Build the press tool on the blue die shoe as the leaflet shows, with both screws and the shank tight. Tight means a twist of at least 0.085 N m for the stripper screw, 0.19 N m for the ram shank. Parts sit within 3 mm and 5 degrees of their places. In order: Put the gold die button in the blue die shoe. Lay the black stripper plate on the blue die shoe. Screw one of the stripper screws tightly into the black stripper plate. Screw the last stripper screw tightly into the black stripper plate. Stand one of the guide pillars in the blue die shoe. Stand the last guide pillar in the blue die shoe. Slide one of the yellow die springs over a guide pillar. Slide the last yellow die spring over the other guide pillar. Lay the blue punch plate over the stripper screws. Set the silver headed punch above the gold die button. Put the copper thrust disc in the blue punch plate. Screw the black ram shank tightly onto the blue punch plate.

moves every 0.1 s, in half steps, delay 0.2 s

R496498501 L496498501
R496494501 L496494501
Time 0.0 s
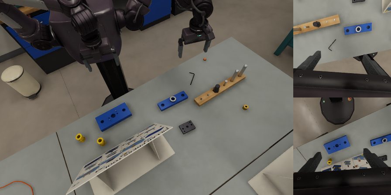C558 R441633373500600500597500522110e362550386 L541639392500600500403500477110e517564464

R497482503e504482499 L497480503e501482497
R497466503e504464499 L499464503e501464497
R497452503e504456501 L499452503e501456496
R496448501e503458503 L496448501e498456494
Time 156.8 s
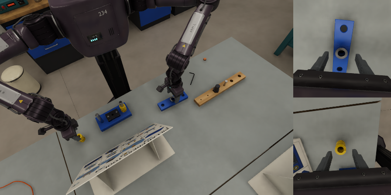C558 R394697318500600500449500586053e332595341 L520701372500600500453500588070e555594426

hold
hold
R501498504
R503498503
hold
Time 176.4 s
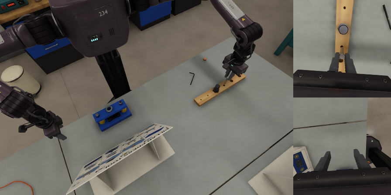C558 R381685317500600500449500586060e320595354 L596687394500600500449500586014e557593452

L416446479
L405454477
L401462474
L397468473e499480492
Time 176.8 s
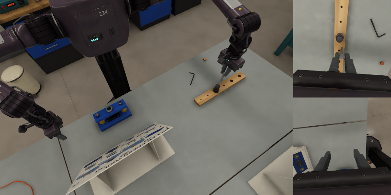C558 R381685317500600500449500586060e320595353 L582675390500600500449500586014e557592457

L397472473e500474487
L397476473498500501500e499478475
L395480474e500478470
L395482474e498468458
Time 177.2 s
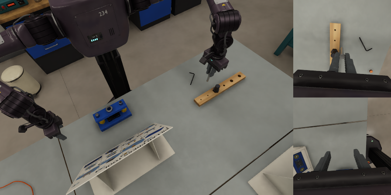C558 R381685317500600500449500586060e321595353 L560668384500600500449500586014e556588455

L396484471e496464448
L396486471e492456441
L395488474e488458438
L395488474e484464431
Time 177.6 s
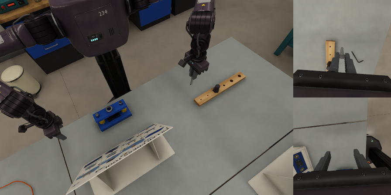C558 R381685317500600500449500586060e321595353 L537665377501600499449501586014e555580445

L395488474e481472424
L395490474e471462419
L397494473e462458418
L397494473e458468418
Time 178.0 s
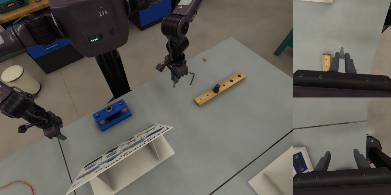C558 R381685317500600500449500586060e320595353 L514662371501600500449500586014e551572429

L397494473e455482416
L397496473e451488416
L397498473e442492417
L397500473e437496421
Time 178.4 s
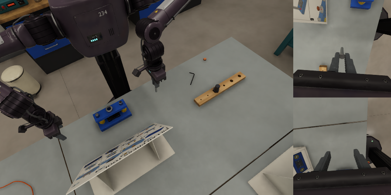C558 R381686317500600500449500586060e320595353 L491661365501600500449501586014e540566411

L398500475e433500426
L398502475e428504430
L398506475e423508434
L398510475e416512439
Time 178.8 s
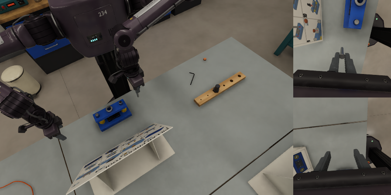C558 R380686317500600500449500586060e320595353 L468662358501600500449500586014e525566394

L401512474e415514448
L409520477e418518455
L419524480e425522463
L442528487e444522474
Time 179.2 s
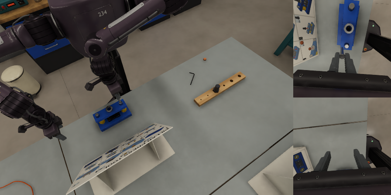C558 R380686317500600500449500586060e321595353 L446664352501600500449500586014e506569382

L468528494e467520484
L489516500e485512493
L499504503498500501500
hold
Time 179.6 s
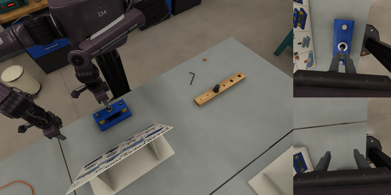C558 R380686317500600500449500586060e321595353 L434671349500600500449500586014e497573378

hold
hold
hold
L503498503
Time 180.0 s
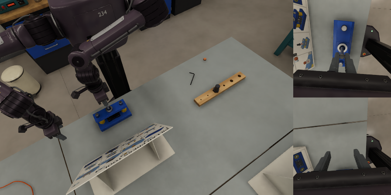C558 R381686317500600500449500586060e321595353 L434671349500600499449501586014e497573378

L506498504
hold
hold
hold
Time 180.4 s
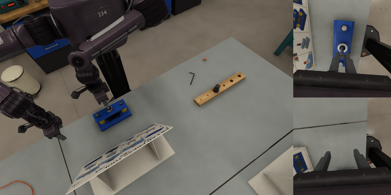C558 R380686317500600500449500586060e321595353 L435671349500600499449501586014e498572378

hold
L499502504
L499504504503500501500
L501506504
L501508502
